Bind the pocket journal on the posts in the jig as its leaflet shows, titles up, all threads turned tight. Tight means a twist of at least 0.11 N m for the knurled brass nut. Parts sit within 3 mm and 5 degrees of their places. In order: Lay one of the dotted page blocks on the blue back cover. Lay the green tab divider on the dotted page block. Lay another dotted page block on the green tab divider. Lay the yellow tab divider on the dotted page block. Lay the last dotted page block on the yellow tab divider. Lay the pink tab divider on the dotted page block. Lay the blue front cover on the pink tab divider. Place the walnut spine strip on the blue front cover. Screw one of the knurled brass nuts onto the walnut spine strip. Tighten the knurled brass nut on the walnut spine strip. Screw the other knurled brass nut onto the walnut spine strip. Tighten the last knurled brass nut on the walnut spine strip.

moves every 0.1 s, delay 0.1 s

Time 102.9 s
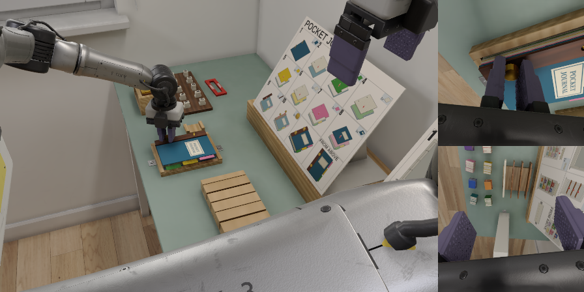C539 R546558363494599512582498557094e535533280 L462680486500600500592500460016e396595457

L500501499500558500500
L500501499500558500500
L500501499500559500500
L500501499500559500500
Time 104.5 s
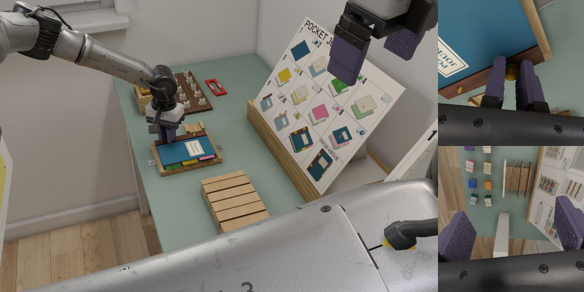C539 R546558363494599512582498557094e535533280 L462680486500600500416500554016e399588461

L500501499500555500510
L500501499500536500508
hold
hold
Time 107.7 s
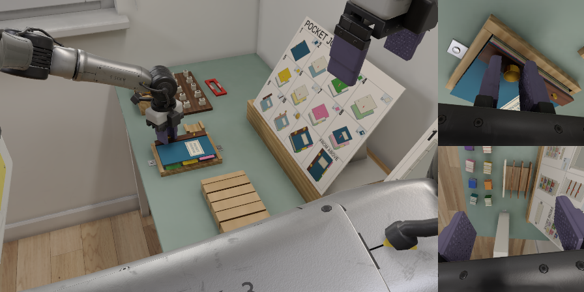C539 R546558363494599512582498557094e535533280 L462680486500600501551499586024e395600454

L500500500499444500500e499512493
L500500500499456500500
L500501499500470500500
L500500500500479500500
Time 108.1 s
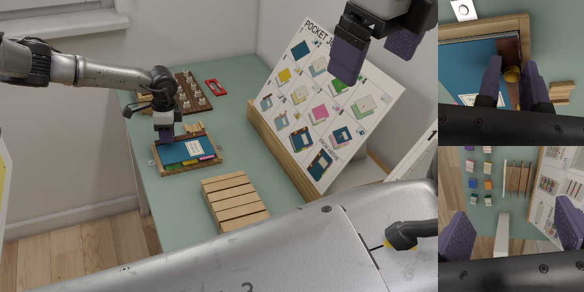C539 R546558363494599512582498557094e535533280 L462680486500600500491500600024e394603452

L501500500500481500500e500517489
L502499500500481500500e503540471
L500501499500482500500e507550461
L498502499500489501500e507533472
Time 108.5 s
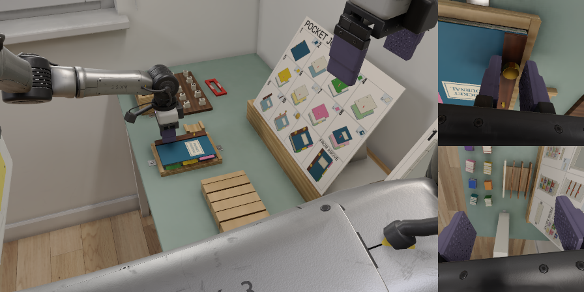C539 R546558363494599512582498557094e535533280 L463680485501600500465501594024e395616443

L498501501
hold
L500499501500500500476
hold
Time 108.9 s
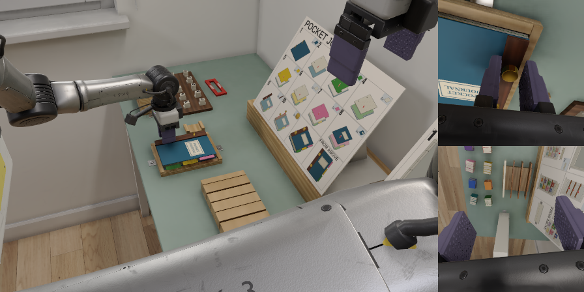C539 R546558363494599512582498557094e535533280 L462680486500600500461500592024e396619440

hold
hold
hold
hold
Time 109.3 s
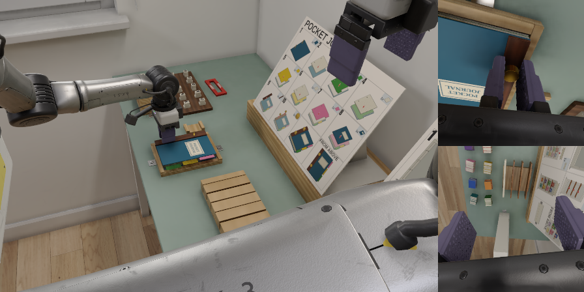C539 R546558363494599512582498557094e535533280 L462680486500600500461500592017e396619440

hold
hold
L500500499500523500500
L500500499500546500500
L500501500500558500500
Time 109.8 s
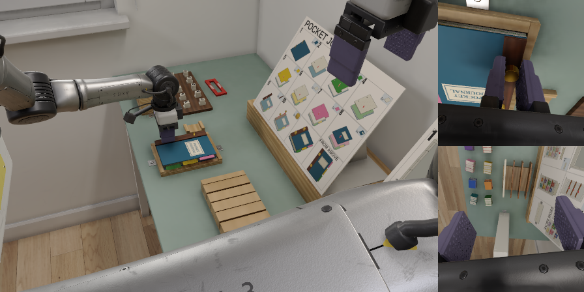C539 R546558363494599512582498557094e535533280 L462680486500600500491500600017e395616442

L500500499500558500500
L500500499500558500500
L500501499500559500500
L500501499500559500500e499488509
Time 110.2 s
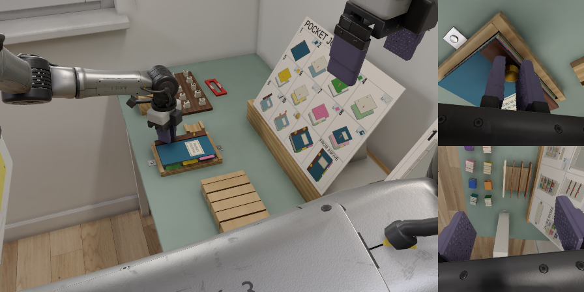C539 R546558363494599512582498557094e535533280 L462680486500600500567500575017e394609448

L500500499500559500500
L500500499500558500500
L500500499499558500500
L500500499499559500500
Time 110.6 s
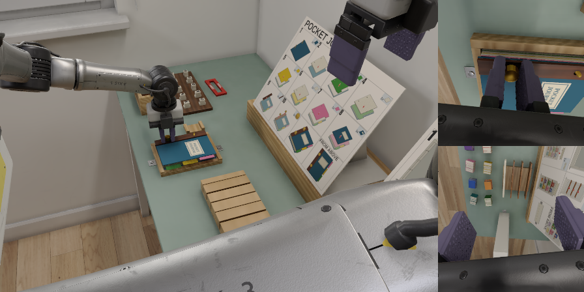C539 R546558363494599512582498557094e535533280 L462680486500600500599500512017e394605451

L500500499500559500500
L500500499500559500500
L500500499500558500500
L499500499500558500500e501494504
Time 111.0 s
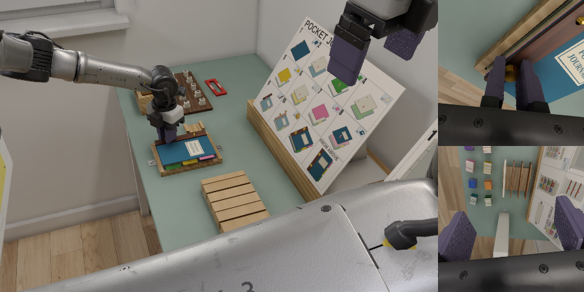C539 R546558363494599512582498557094e535533280 L462681486500600500569500427016e395599455

L499500499500559500500
L499500499500559500500
L499500499500559500500
L499500499500558500500
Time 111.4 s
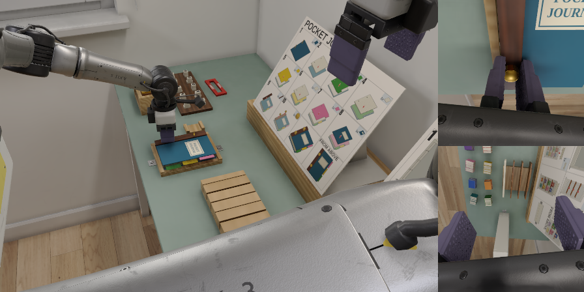C539 R546558363494599512582498557094e535533280 L462681486500600500503500400016e396597456

L499500499500558500500
L499500499500559500500
L499500500500559501500
L499500500500559501500
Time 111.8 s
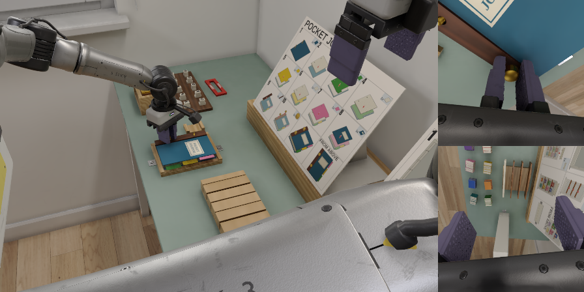C539 R546558363494599512582498557094e535533280 L462681486500600500422500438016e397594458

L500500500500558500500
L500500500500558500500
L500500500500559500500
L500500500500559500500
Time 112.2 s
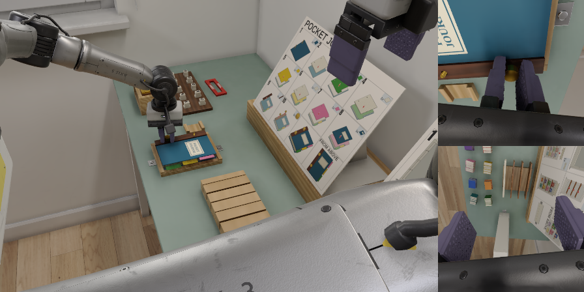C539 R546558363494599512582498557094e535533280 L462681486500600500401500515016e398592459

L500500500500559500500e500499500
L500500500500558500500
L500500500500555500510
L500500500500536500508
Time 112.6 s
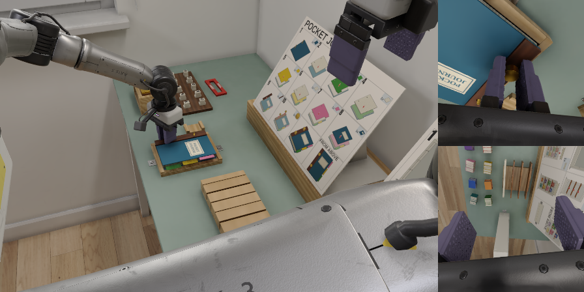C539 R546558363494599512582498557094e535533280 L462681486500600500443500582016e398591459

hold
hold
L500500500500496500500
L500500500500477500500
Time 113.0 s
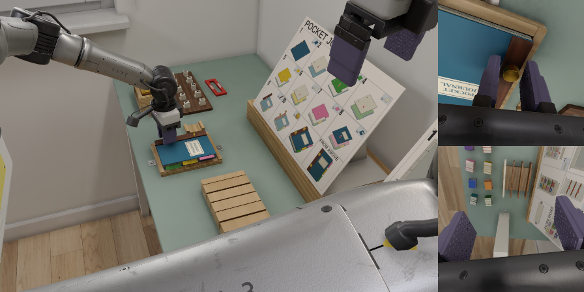C539 R546558363494599512582498557094e535533280 L462681486500600500452500588026e398591460

L500500500500456500500
L500501500500444500500
L500500500500442500500
L500500500500441500500
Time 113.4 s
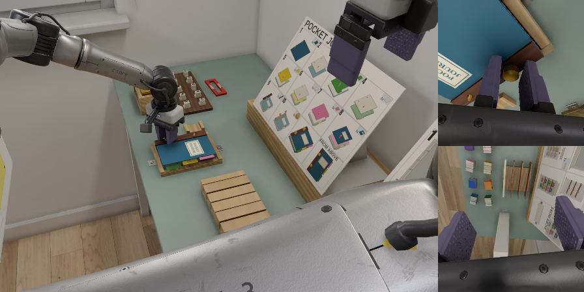C539 R546558363494599512582498557094e535533280 L462681486500600500411500546024e398591459

L500500500500441500500
L500500500500441500500
L500500500500442500500e497507496
L500500500500442500500
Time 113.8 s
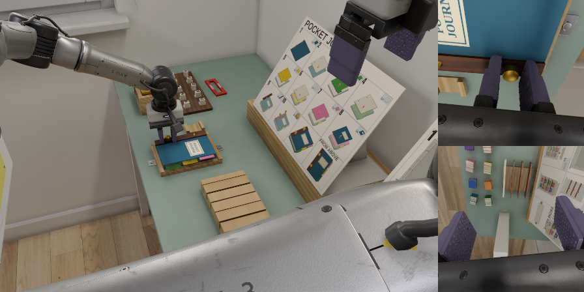C539 R546558363494599512582498557094e535533280 L462681486500600500406500466024e397593458

L500501499500441500500
L500500500500441500500
L500500500500442500500
L500500500500442500500
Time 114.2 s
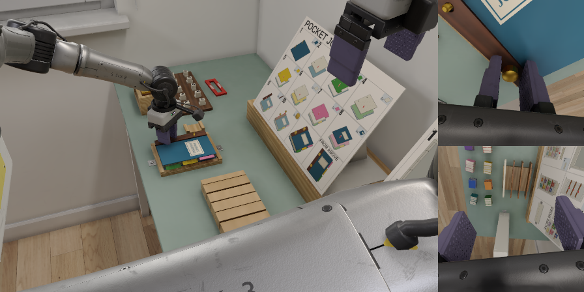C539 R546558363494599512582498557094e535533280 L462681486500600500471500404024e396596457

L500500500500441500500
L500500500500441500500e497509495
L500500500500441500500
L500500499500442500500
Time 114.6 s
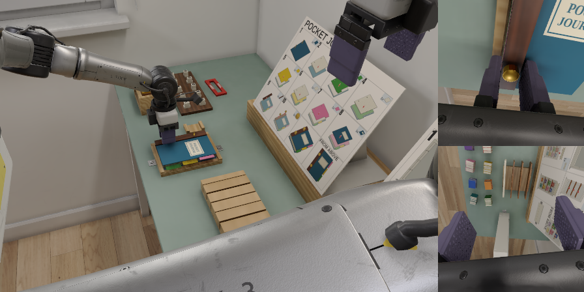C539 R546558363494599512582498557094e535533280 L462681486500600500542500409024e395598456

L500500500500442500500
L500500501500442500500
L500500500500441500500e498512492
L500500499500441501500
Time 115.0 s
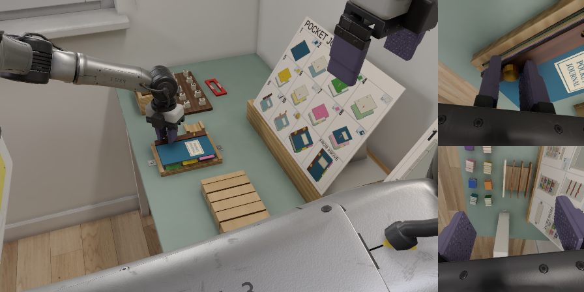C539 R546558363494599512582498557094e535533280 L462681486500600500598500479024e394603453

L500500499500441500500
L500500500500442500500
L499500501500442500500
L500501500500441500500
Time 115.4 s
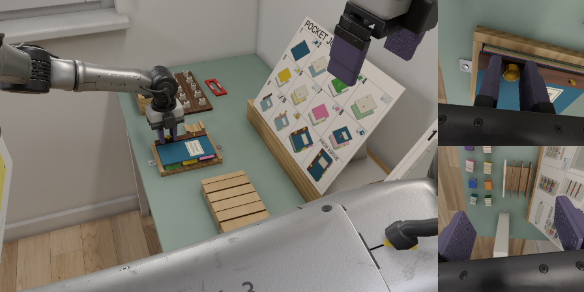C539 R546558363494599512582498557094e535533280 L462681486500600500582500558024e394607449

L501500500500441500500e501517488
L500500500500441500500
L500500500500442500500
L500500500500442500500
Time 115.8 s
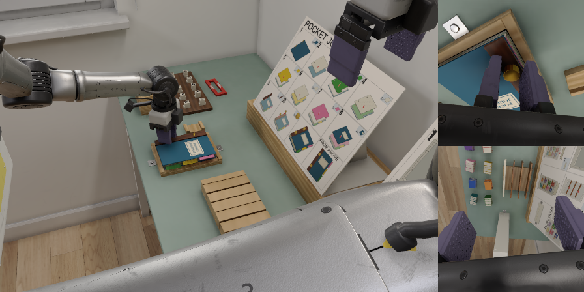C539 R546558363494599512582498557094e535533280 L462681486500600500513500599024e394614444

L500500500500445500500e506518485
L500501500500464500500
hold
L500500501500498500500
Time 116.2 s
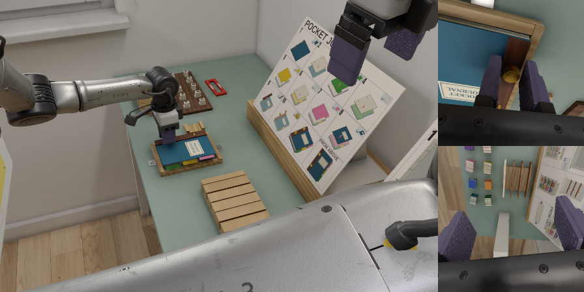C539 R546558363494599512582498557094e535533280 L462681485500600500461500592024e396619440

L500499501500500500476
hold
hold
hold
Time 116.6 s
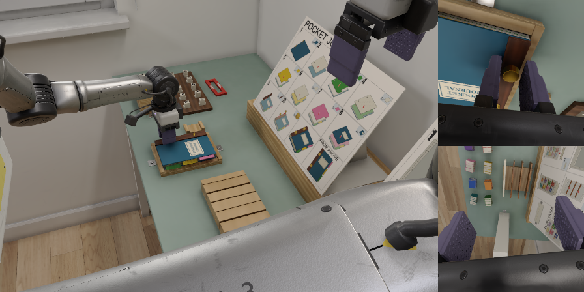C539 R546558363494599512582498557094e535533280 L462681486500600500461500592018e396619440

hold
hold
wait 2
L500500500500523500500
L500500500500546500500
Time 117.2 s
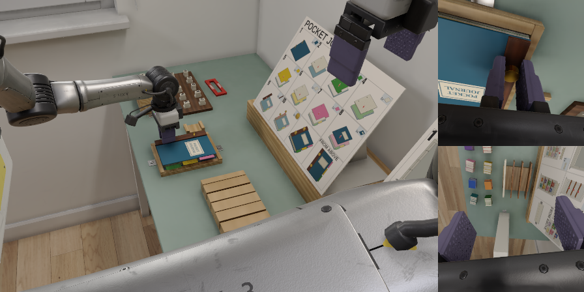C539 R546558363494599512582498557094e535533280 L462681486500600500471500596017e395618441

L500500500500558500500
L500500499500558500500
L500500499500558500500
L500500499500559500500
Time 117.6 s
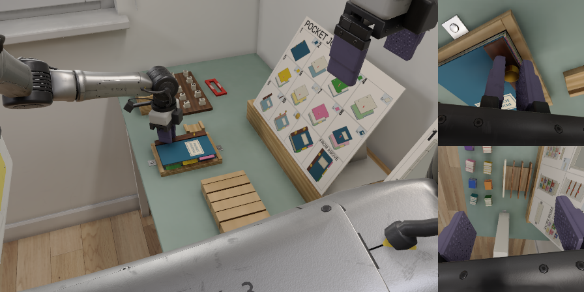C539 R546558363494599512582498557094e535533280 L462681486500600500541500591017e394612446

L500500499500559500500
L500500499500558500500e500489508
L500500499500558500500
L500500499500559500500
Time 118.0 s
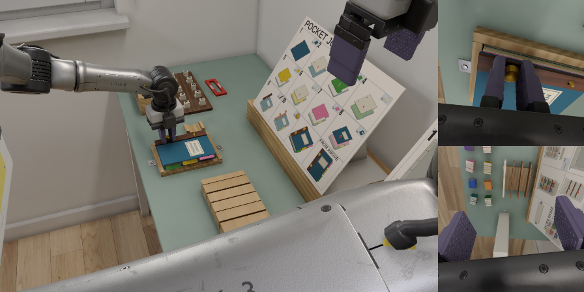C539 R546558363494599512582498557094e535533280 L462681486500600500597500522017e394605451

L500500499500559500500
L500500499500559500500
L500500499500559500500
L500500499500558500500
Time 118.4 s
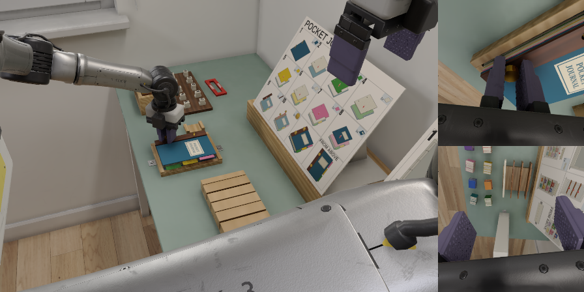C539 R546558363494599512582498557094e535533280 L462681486500600500582500443017e395600454

L500500499500558500500
L499500499500559500500e501494504
L499500499500559500500
L499500499500558500500
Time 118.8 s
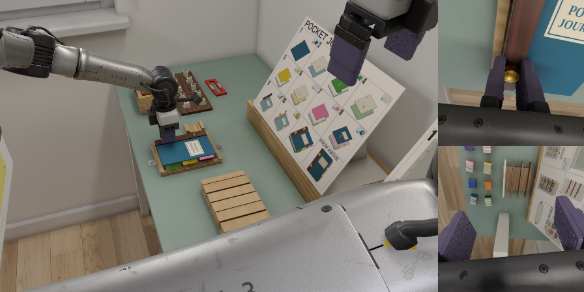C539 R546558363494599512582498557094e535533280 L462681486500600500514500401017e396598456

L499500499500558500500
L499500499500559500500
L499500499500559500500
L499500500500559500500
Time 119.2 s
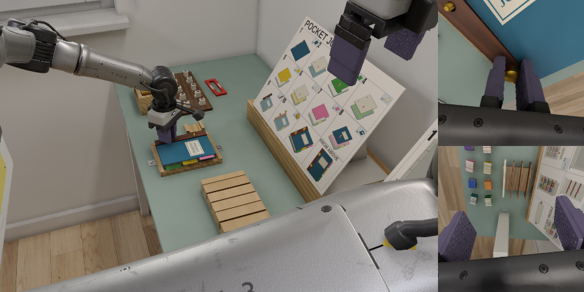C539 R546558363494599512582498557094e535533280 L462681486500600500445500417017e396595457

L499500500500559500500
L500500500500559500500
L500500500500558500500
L500500500500558500500
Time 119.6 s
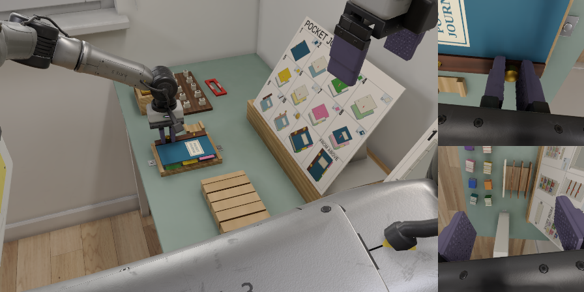C539 R546558363494599512582498557094e535533280 L462681486500600500401500485017e397593458

L500500500500559500500
L500500500500559500500
L500500500500559500500e500499500
L500500500500555500510
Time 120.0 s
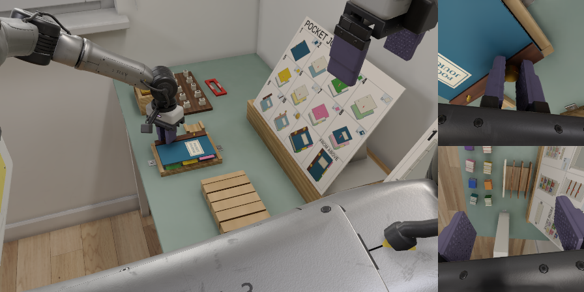C539 R546558363494599512582498557094e535533280 L462681486500600500428500570017e398591459

L500500500500535500507
L500500500500514500500
hold
L500500500500497500500
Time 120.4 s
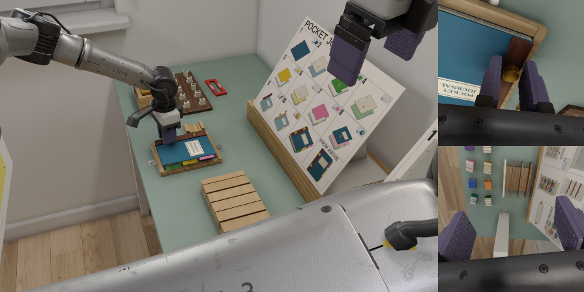C539 R546558363494599512582498557094e535533280 L462681486500600500454500589024e398591460

L500500500500477500500
L500500500500456500500
L500500499500444500500
L500500500500441500500
